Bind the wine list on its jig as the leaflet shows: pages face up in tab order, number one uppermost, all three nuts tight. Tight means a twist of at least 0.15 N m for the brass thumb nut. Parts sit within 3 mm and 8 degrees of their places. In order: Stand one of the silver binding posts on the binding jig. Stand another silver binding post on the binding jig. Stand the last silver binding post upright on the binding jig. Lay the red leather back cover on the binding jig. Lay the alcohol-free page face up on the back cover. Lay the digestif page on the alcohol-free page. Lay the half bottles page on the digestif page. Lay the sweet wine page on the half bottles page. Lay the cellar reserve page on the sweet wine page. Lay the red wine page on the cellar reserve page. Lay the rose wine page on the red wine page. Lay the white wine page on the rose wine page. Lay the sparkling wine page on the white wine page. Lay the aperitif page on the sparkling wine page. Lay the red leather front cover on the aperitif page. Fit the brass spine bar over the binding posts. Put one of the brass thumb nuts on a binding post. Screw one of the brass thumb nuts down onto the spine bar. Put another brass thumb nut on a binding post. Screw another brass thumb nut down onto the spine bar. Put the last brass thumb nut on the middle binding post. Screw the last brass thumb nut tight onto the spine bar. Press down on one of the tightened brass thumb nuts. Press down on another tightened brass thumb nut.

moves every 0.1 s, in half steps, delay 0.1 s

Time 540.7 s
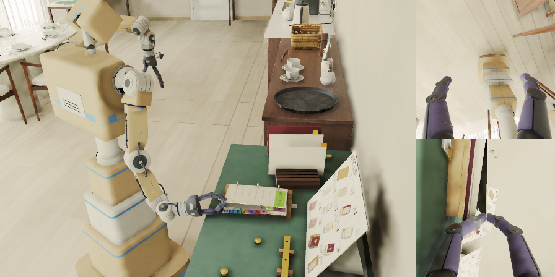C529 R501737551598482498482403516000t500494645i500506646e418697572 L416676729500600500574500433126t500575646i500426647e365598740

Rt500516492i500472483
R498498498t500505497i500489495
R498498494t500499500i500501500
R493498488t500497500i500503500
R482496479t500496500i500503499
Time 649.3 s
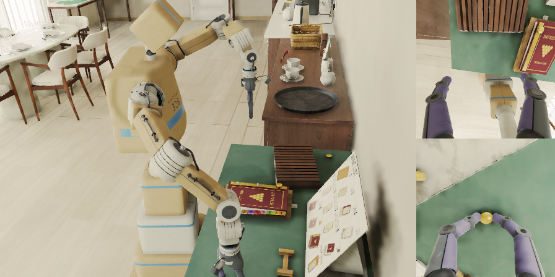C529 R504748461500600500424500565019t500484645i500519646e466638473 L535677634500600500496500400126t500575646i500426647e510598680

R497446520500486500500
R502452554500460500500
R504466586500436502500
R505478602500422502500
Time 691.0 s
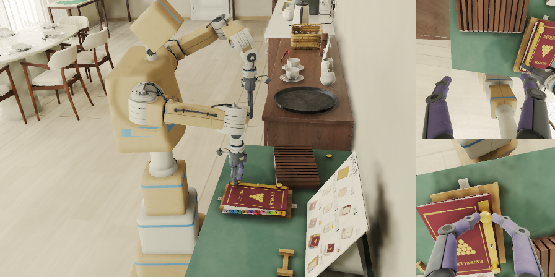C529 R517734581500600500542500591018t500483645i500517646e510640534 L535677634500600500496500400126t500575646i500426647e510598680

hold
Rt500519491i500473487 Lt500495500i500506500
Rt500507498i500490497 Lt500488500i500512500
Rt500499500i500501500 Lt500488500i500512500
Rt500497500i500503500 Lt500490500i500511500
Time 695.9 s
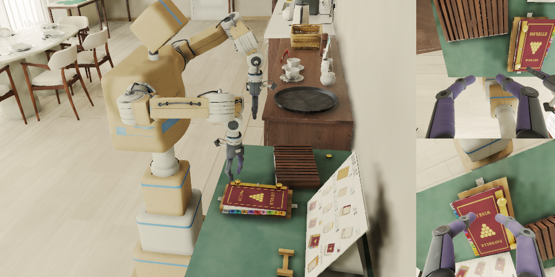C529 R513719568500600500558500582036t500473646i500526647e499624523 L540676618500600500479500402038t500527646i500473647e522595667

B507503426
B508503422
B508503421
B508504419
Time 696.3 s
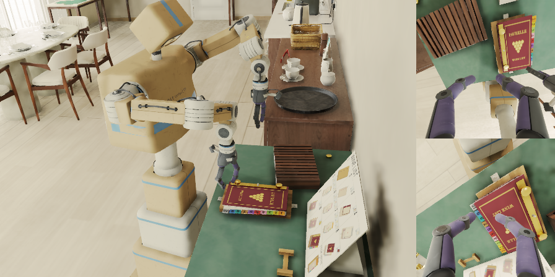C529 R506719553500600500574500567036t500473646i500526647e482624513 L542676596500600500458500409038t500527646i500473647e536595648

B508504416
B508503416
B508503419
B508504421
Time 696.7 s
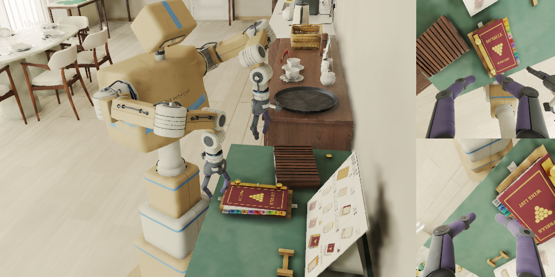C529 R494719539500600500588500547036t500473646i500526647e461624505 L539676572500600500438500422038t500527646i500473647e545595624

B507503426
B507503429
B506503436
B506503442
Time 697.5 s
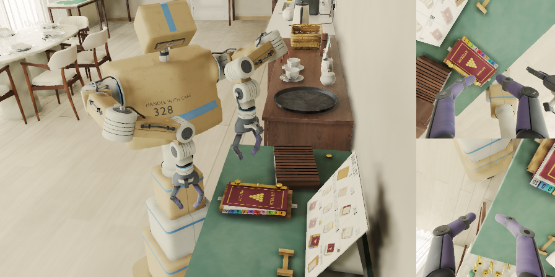C529 R469719524500600500599500511036t500473646i500526647e426624505 L523676537500600500413500451038t500527646i500473647e549595583

B501501486
hold
hold
hold
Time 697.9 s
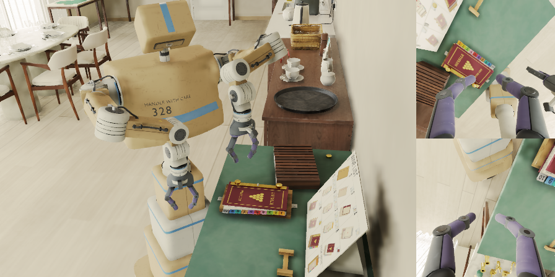C529 R465719523500600500600500506036t500473646i500526647e422624506 L520676534500600500411500455038t500527646i500473647e548595578

hold
L520508521500480500500e519498513
L541520541500458500500e542494531
L562528558500440500500e557492546
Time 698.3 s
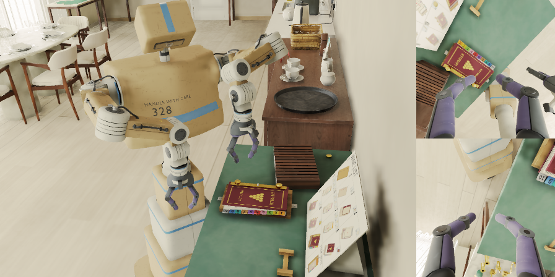C529 R465719523500600500600500507036t500473646i500526647e422624506 L522677535500600500413501450038t500527646i500473647e549595580

L573534569500428500500e566502553
L578538575500420500500e576518559
L578540575500420500500e575532561
L577538573500422500500e569536563
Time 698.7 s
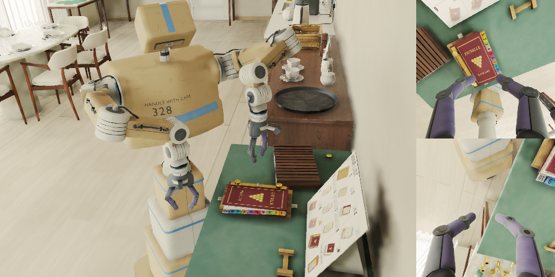C529 R465719523500600500600500507036t500473646i500526647e422624506 L537685548500600500448500414038t500527646i500473647e564595591

L580538574502420500500e563538570
L577538573502420500500e555536572
L578540575502420500500
L575536571500422498500
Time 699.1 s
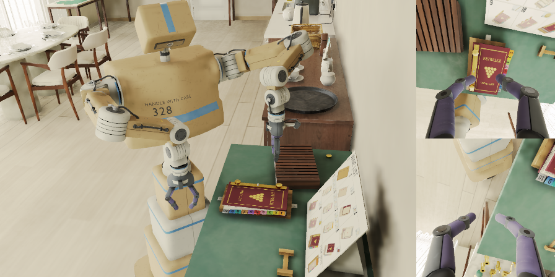C529 R465719523500600500600500507036t500473646i500526647e422624506 L554694563500600500505500400038t500527646i500473647e578603607

L575538571500422498500
L575538573500420498500
L578538575502420500500
L577536571502422500500
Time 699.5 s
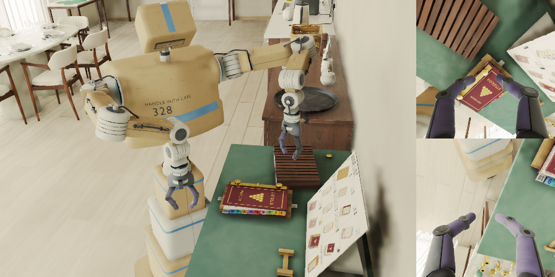C529 R465719523500600500600500507036t500473646i500526647e422624506 L571703579500600500560500420038t500527646i500473647e587613626

L575538571500422498500
L575538571500424498500
L577538573502422498500
L575536573502426498500
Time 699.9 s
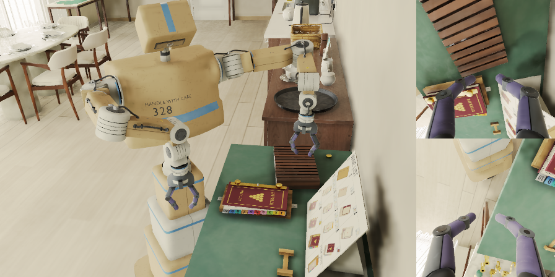C529 R465719523500600500600500507036t500473646i500526647e422624506 L588711594499600500594501466038t500527646i500473647e588622643

L574536575500428498500
L570536577500428498500
L566534579500424498500
L564534586502418498500
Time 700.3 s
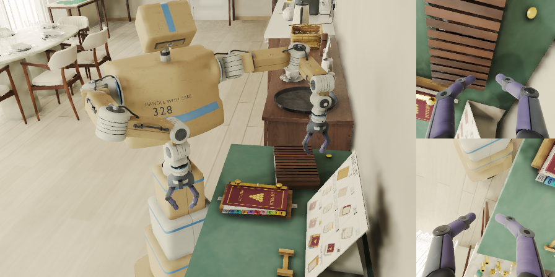C529 R466719523500600500600500507036t500473646i500526647e421624506 L605720610499600500598501520038t500527646i500473647e586628654

L559534590502416498500
L553532592500416498500
L547528593500418496500
L543530595502422498500
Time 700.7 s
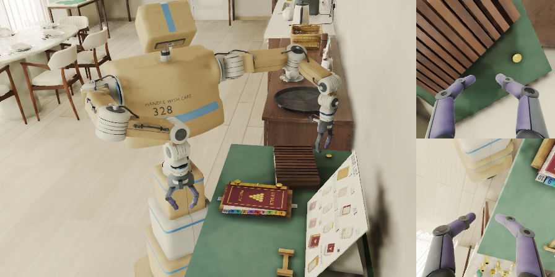C529 R466719523500600500600500507036t500473646i500526647e421624506 L618728628499600500568501573038t500527646i500473647e584631661

L536532588502432498500
L527536564500448498500
L515536541500466498500
L505522518500484498500
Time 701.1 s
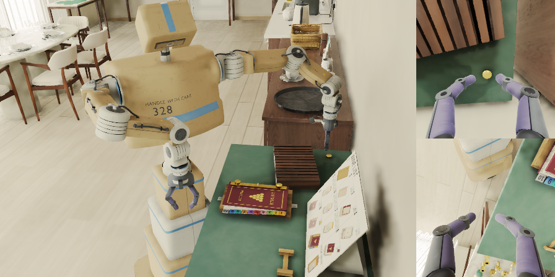C529 R465719523500600500600500507036t500473646i500526647e421624506 L626736646499600500524500597038t500527646i500473647e584633661

hold
hold
hold
hold
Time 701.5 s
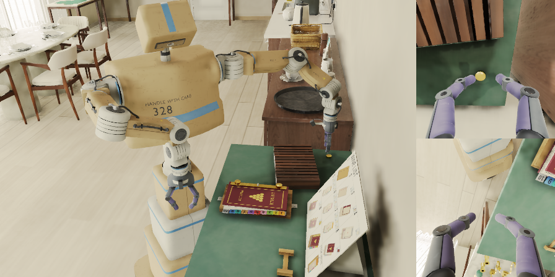C529 R465719523500600500600500507036t500473646i500526647e421624506 L628740648500600500517500599038t500527646i500473647e585634659

hold
L498496496
hold
L496494498
hold
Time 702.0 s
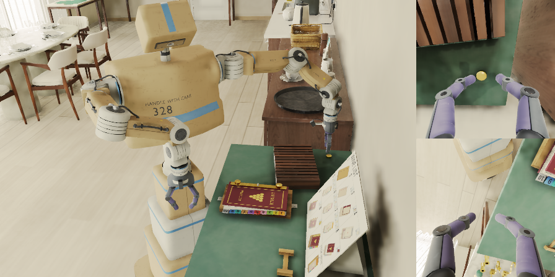C529 R466719523500600500600500507036t500473646i500526647e421624506 L628740648500600500517500599038t500527646i500473647e585634659

hold
L505496490
L513496479
L507496483
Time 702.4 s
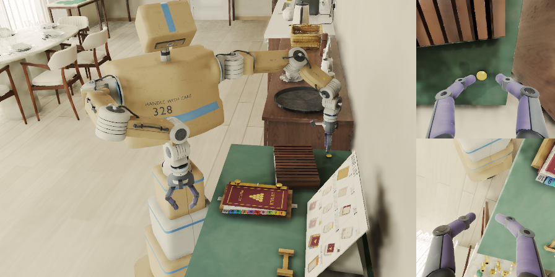C529 R465719523500600500600500507036t500473646i500526647e421624506 L628739647500600500517500599038t500527646i500473647e585634658

L500496494
hold
hold
hold
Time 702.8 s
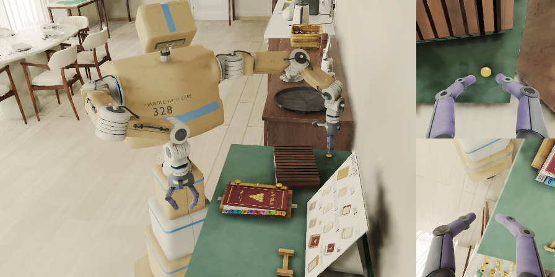C529 R465719523500600500600500507036t500473646i500526647e421624506 L630740645500600500517500599038t500527646i500473647e586634655

hold
L498514500
L498534500500498498500
L496540502e504534478
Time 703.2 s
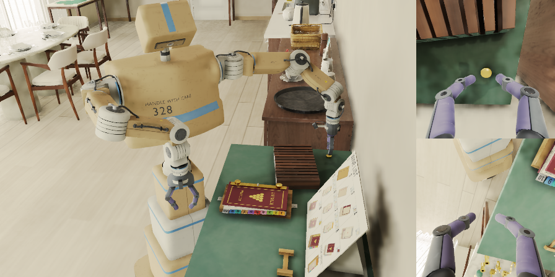C529 R465719523500600500600500507036t500473646i500526647e421624506 L630742645500600500517500599038t500527646i500473647e586635654

L496532502500500500500e499536482
L496518502
L496504500
hold
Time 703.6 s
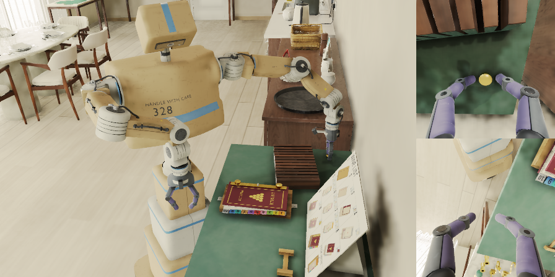C529 R466719523500600500600500507036t500473646i500526647e421624506 L630749645500600500516500599038t500527646i500473646e586641651

hold
L498496500t500495500i500505500
hold
L498496500t500495500
Lt500495500i500505500
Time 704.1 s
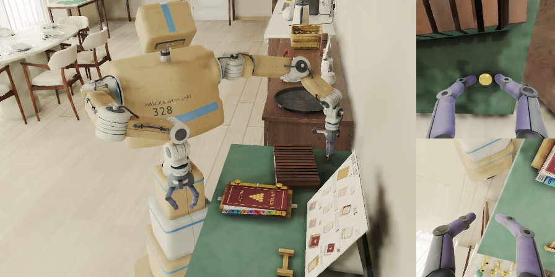C529 R466719523500600500600500507036t500473646i500526647e421624506 L630749645500600500516500599031t500524646i500476646e586641651

Lt500495500i500504500
Lt500495500i500505500
Lt500495500i500505500
Lt500498499i500502499
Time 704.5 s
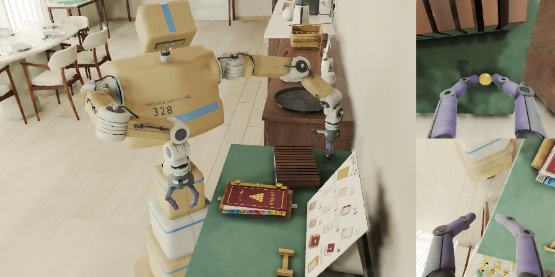C529 R465719523500600500600500507036t500473646i500526647e421624506 L630749645500600500516500599022t500519646i500480647e586641651

Lt500494498i500508497
Lt500490496i500514495
Lt500489496i500516494
Lt500489496i500516494
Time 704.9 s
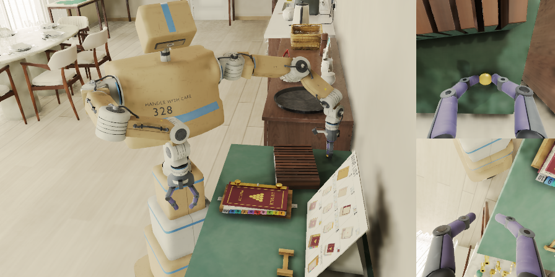C529 R466719523500600500600500507036t500473646i500526647e421624506 L630749645500600500516500599020t500518646i500482646e586641651

Lt500489496
L498494500
L498484500
L494470498
L486452495
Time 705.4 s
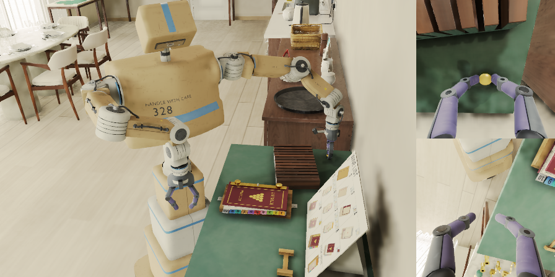C529 R466719523500600500600500507036t500473646i500526647e421624506 L630748644500600500517500599019t500517646i500482646e586640651

L475440486500498500500
L451446465500496500500
L428458445500494500500
L413464434500494500500
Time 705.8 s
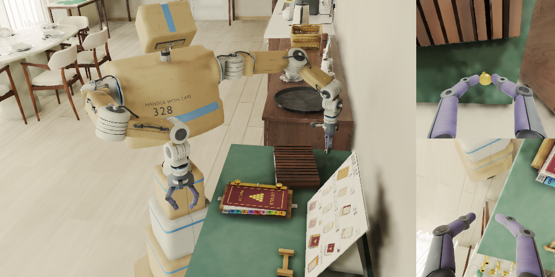C529 R465719523500600500600500507036t500473646i500526647e421624506 L625738641500600500515500599019t500517646i500482646e584634660

L411466432500494502500
L411470432500494502500
L411472432500494502500
L411474432498494502500
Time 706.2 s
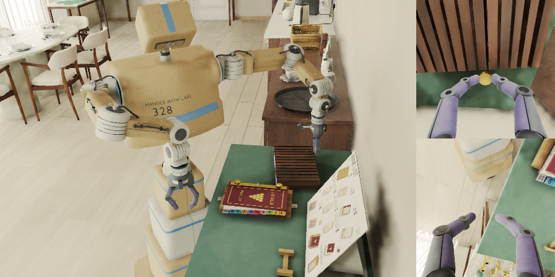C529 R465719523500600500600500507036t500473646i500526647e421624506 L607731627501600500511500599019t500517646i500482646e582631665

L409476430498494502500
L409480432500494502500
L411484432500494504500
L409486430500494504500e522500422
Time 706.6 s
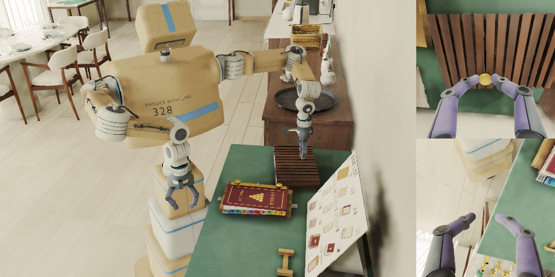C529 R465719523500600500600500507036t500473646i500526647e421624506 L588726612501600500507500600019t500517646i500482646e585632659

L409490432500494502500e519498408
L409492430500494500500e514500395
L407494431500494502500
L411496432500494502500
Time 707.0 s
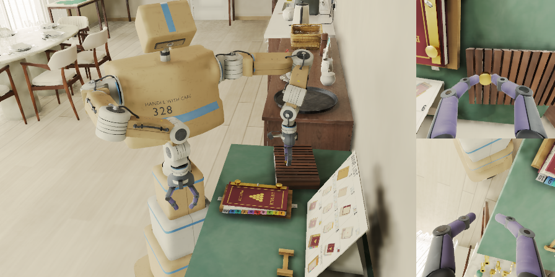C529 R465719523499600500600500507036t500473646i500526647e422624506 L569725597501600500502500600019t500517646i500482646e589632640

L409500432498494502500e483502377
L409500432498494500500e473498374
L417502438500494500500e466500386
L437518454e468516418
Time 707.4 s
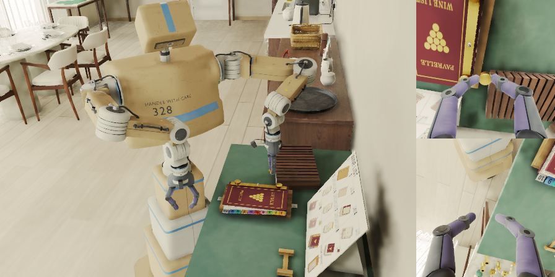C529 R466719523500600500600500507036t500473646i500526647e422624506 L551725582501600500498500600019t500517646i500482646e586632614

L460530475500496502500e477524454
L481522491
L494506498498500500500
L498496502
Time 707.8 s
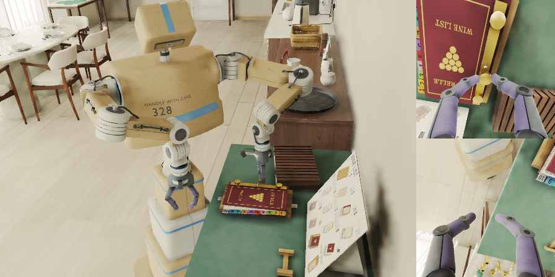C529 R465719523500600500600500507036t500473646i500526647e422624506 L541730576500600501495499600019t500517646i500482646e580636601

hold
L496496500
L486500501500494500500
L476504502500488500500
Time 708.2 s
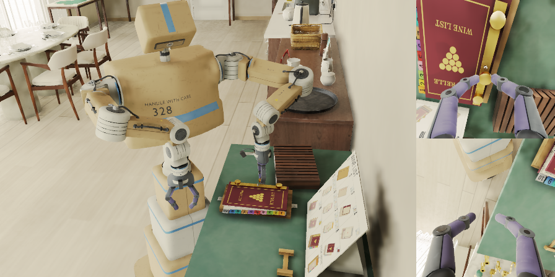C529 R465719523500600500600500507036t500473646i500526647e422624506 L541730576500600500496500600019t500517646i500482646e580636602

L480508503500490500500
L490510503
L498510502
L498508500
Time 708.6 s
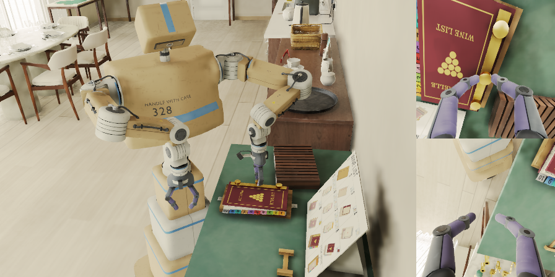C529 R465719523500600500600500507036t500473646i500526647e422624506 L538732576500600500490500599019t500517646i500482646e579638599

L498506500
hold
L500498502
hold
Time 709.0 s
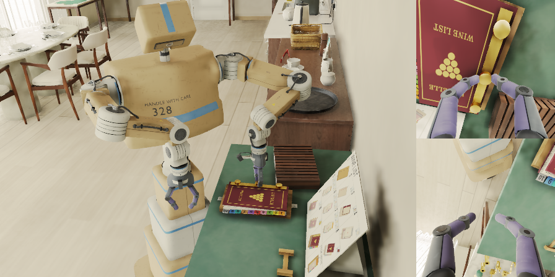C529 R465719523500600500600500507036t500473646i500526647e422624506 L538734576500600500490500599018t500517646i500482646e579639599

L500498502498508500500
L500498502498546500500
L500498502500588498500
L500498500500610498500e495490490
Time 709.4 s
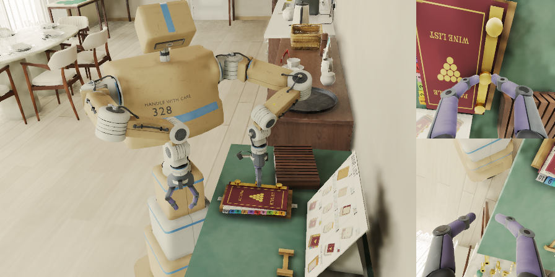C529 R465719523500600500600500507036t500473646i500526647e422624506 L538734576499600499513501599018t500517646i500482646e579639600

L498498500500612500500
L498498502500614500500
L500498502500614498500e497490492
L500498502500614498500
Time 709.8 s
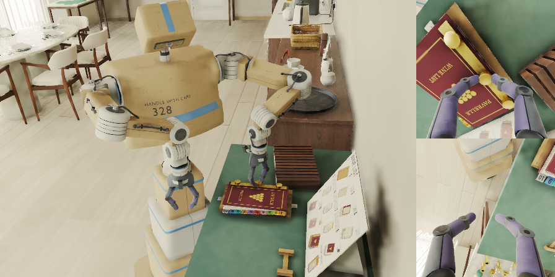C529 R465719523500600500600500507036t500473646i500526647e422624506 L538734576500600500581500558018t500517646i500482646e578638599

L498498502500612500500
L498498502500614500500e498490494
L500498502500612500500
L498498502500612500500
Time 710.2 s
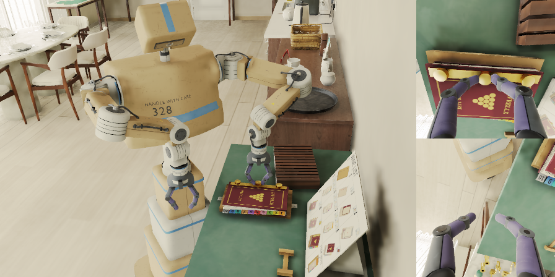C529 R465719523500600500600500507036t500473646i500526647e422624506 L538734576500600500598500479019t500517646i500482646e578635598

L498498502498614498500e493490490
L498498502498612498500
L498498502500612500500
L500498502500614500500
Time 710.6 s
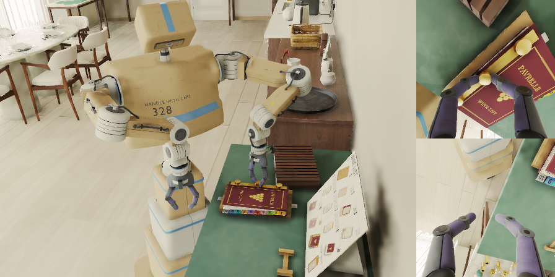C529 R465719523500600500600500507036t500473646i500526647e422624506 L538734576500600499551500414018t500517646i500482646e577633596

L500498502500616500500e495488492
L500498502500612498500
L498498502500614498500
L500498502498614500500e502506506
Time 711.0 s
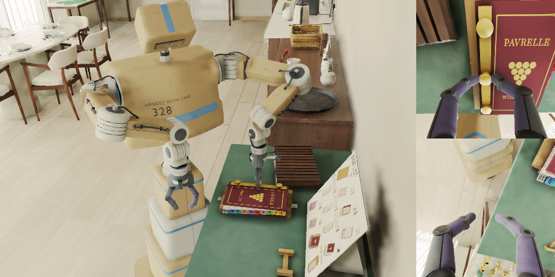C529 R465719523500600500600500507036t500473646i500526647e422624506 L538734576500600500469500405019t500517646i500482646e577631595

L500498502498612500500
L500498502500612500500
L500498502500612498500
L500498502500612498500e504506504
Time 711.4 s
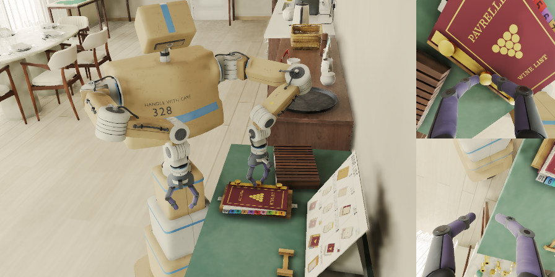C529 R465719523500600500600500507036t500473646i500526647e422624506 L538734576500600500409500458018t500518646i500483646e577631595

L500498502500614500500
L500498502500614500500
L500498502498604500500
L500498500498568500500
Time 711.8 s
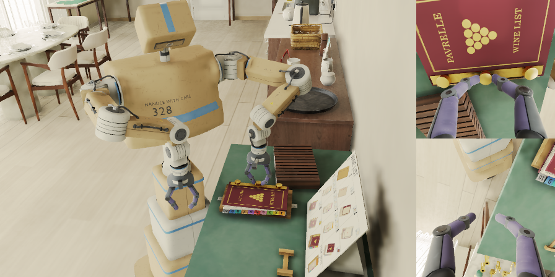C529 R465719523500600500600500507036t500473646i500526647e422624506 L538734576500600500408500539018t500518646i500483646e577632595

L500498500500524500500
hold
hold
L500496502t500491497i500511496
L500494502500492498500t500497499i500504499
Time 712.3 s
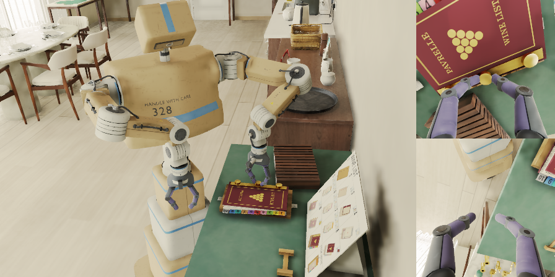C529 R465719523500600500600500507036t500473646i500526647e422624506 L538734576499600500417499556018t500518646i500483646e577631595

L500494502500454498500t500501500i500499500
L498496500500410500500t500503500i500497500
L498496500500390500500t500503500i500496500e502506504
L498498502500386500500
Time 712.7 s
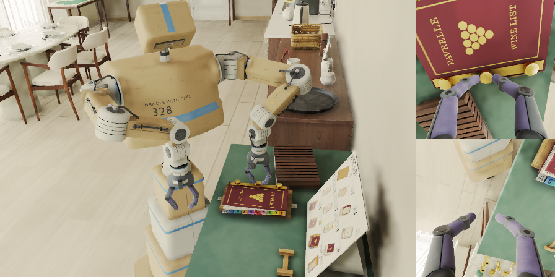C529 R465719523500600500600500507036t500473646i500526647e422624506 L538733576500600500404500527023t500521647i500481646e577632596

L498498500500386500500t500501499
L496498500500388500500
L496496502500388498500e502504500
L496496502500388500500
